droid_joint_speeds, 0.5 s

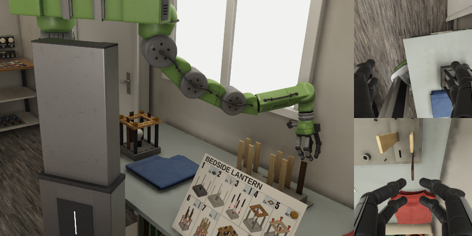R joints 61 46 7 47 130 113 113, 333 -762 226, -14 -22 -97, 84 -54 0, 22, tips 18 -19 147, 18 19 147, -18 19 146, -18 -19 147. L joints 30 -3 84 37 106 164 -146, 470 420 342, 0 0 -100, 75 -66 0, 126, tips 18 74 147, 18 -74 147, -18 -74 147, -18 74 147. Torso joints 836. Base. Camera -1037 -604 826, 90 26 -34, 29 -95 4

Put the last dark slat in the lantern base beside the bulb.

[0.01, 0.00, -0.06, -0.02, 0.07, -0.12, 0.08, 0.83, 0.000, 0.000, 0.000, 0.000, 0.000, 0.000, 0.000, 0.000, 0.000, 0.000, 0.000, 0.000, 0.00, 0.00, 0.00, 0.00, 0.00, 0.00, 0.00, 0.00, 0.000, 0.000, 0.000, 0.000, 0.000, 0.000, 0.000, 0.000, 0.000, 0.000, 0.000, 0.000, 0.000, 0.000, 0.000, 0.000]
